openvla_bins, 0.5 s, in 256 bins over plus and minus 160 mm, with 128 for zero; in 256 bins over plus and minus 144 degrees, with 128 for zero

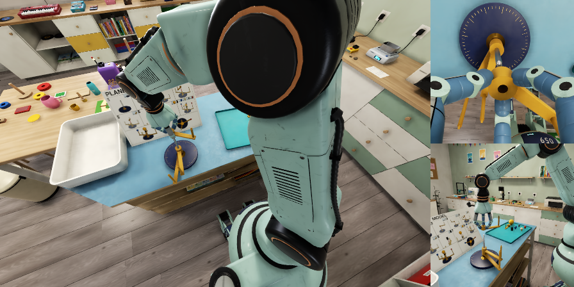R -185 -52 590, 4 42 91, 100 -1 -3, 23, tips 0 -19 145, 17 10 146, -17 10 146. Base. Camera 705, 0 -52 -86

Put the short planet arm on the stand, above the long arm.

128 142 152 126 128 128 13 128 128 128 128 128 128 128 128 128 128 128 128
